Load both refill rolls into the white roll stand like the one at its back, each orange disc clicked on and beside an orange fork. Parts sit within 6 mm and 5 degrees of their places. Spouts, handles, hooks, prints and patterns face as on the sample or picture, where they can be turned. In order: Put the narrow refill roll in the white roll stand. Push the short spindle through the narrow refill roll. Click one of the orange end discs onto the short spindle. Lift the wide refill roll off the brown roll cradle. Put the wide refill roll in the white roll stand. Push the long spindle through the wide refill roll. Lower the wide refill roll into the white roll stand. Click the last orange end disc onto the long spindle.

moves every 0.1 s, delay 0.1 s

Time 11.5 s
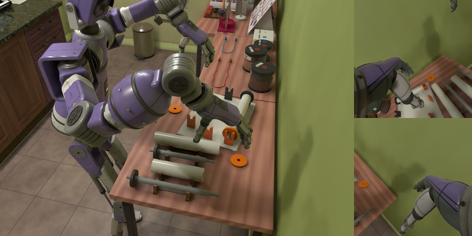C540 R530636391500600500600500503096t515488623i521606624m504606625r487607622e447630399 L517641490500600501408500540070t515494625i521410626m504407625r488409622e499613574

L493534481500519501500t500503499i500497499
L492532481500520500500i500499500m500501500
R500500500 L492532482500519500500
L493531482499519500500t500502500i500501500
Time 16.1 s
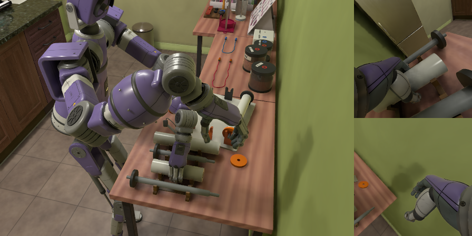C540 R530636392500600500600500503043t515517624i521576626m504576625r488577622e447631399 L501738450500600500524500597044t515483624i521423626m504425625r488424622e489673541

Rt500501500i500498500m500498500r500498500 Lt500496500i500505500m500505500r500505500
Rt501510499i500493500m500496500 Lt500496500i500506500m500505500r500505500
Rt500501500i500499500m500499500 Lt500496500i500506500m500505500r500505500
Rt500507499i500496499m500497499 Lt500496500i500501500m500505500r500500499
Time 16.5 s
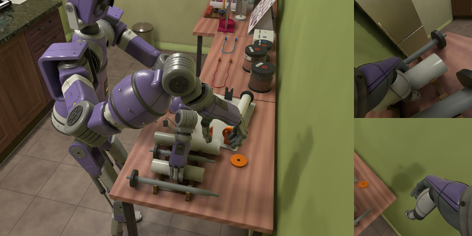C540 R530636391500600500600500503035t516523624i521571625m504574625r488574622e447631399 L501738450500600500524500597034t515479624i521430626m504431625r488429622e489673541

Rt499497500i500503500m500500501 Lt500501500m500505500r500499500
Ri500502500m500500501 Lm500503500
Rt500496501 Lt501488497i500509498m500503498r500502500
Lt502475494i500516496m500506497r500504499
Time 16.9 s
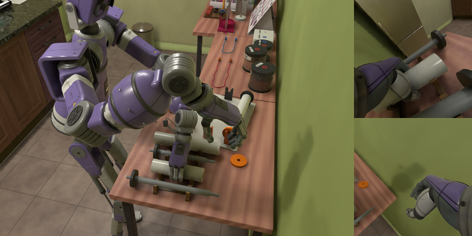C540 R530636391500600500600500503037t515521624i521573625m504574626r488574622e447631399 L501738450500600500524500597032t515479624i521430626m504434626r488429622e489673541

Lt503467489i499520494m500510496r500505499
Lt502470490m500510496r500505499
L500492500i499519494
L500480499t502479493r500503500e508488504
